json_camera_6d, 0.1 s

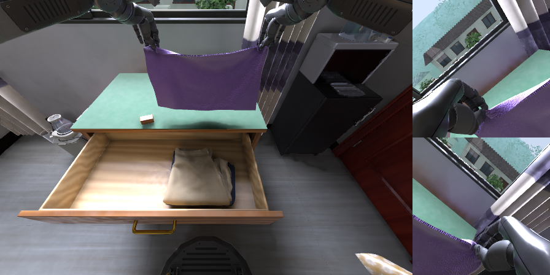R 203 -320 487, -3 39 92, -9 -92 39, 0, tips 21 51 120, 21 63 127, 4 48 122, -12 49 122, -27 52 109. L -184 -322 487, 3 39 92, -11 92 -39, 0, tips 14 -51 120, 22 -60 126, 3 -56 125, -13 -51 121, -28 -53 109. Base. Head 0 39. Camera 632, 0 -65 -76
{"right": {"position": [0.203, -0.320, 0.487], "rotation": [-0.995, 0.073, -0.061, -0.092, -0.916, 0.391], "gripper": 0.000, "thumb": [0.021, 0.051, 0.120], "index": [0.021, 0.063, 0.127], "middle": [0.004, 0.048, 0.122], "ring": [-0.012, 0.049, 0.122], "little": [-0.027, 0.052, 0.109]}, "left": {"position": [-0.184, -0.322, 0.487], "rotation": [0.994, 0.084, -0.072, -0.106, 0.916, -0.387], "gripper": 0.000, "thumb": [0.014, -0.051, 0.120], "index": [0.022, -0.060, 0.126], "middle": [0.003, -0.056, 0.125], "ring": [-0.013, -0.051, 0.121], "little": [-0.028, -0.053, 0.109]}, "base": [0.000, 0.000, 0.000], "head": [0.000, 0.680]}

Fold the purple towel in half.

{"right": {"position": [0.205, -0.324, 0.497], "rotation": [-0.995, 0.072, -0.062, -0.091, -0.916, 0.391], "gripper": 0.000, "thumb": [0.021, 0.080, 0.100], "index": [0.019, 0.031, 0.113], "middle": [0.005, 0.045, 0.119], "ring": [-0.012, 0.049, 0.122], "little": [-0.027, 0.052, 0.109]}, "left": {"position": [-0.183, -0.326, 0.496], "rotation": [0.994, 0.084, -0.072, -0.105, 0.916, -0.387], "gripper": 0.000, "thumb": [0.021, -0.080, 0.100], "index": [0.020, -0.033, 0.114], "middle": [0.005, -0.044, 0.119], "ring": [-0.013, -0.052, 0.121], "little": [-0.028, -0.053, 0.109]}, "base": [0.000, 0.000, 0.000], "head": [0.001, 0.680]}
